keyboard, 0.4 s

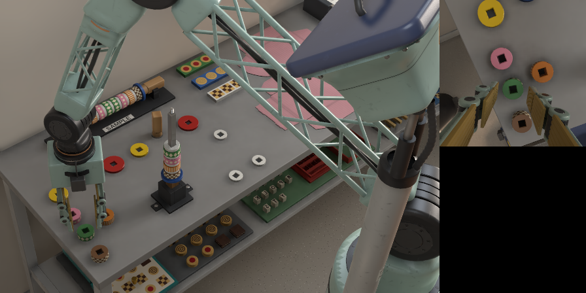R -267 1402 1125, 0 100 0, 98 0 19, 54. Base. Camera 1463, 3 71 70, 100 -4 0

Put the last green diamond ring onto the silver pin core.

> f21
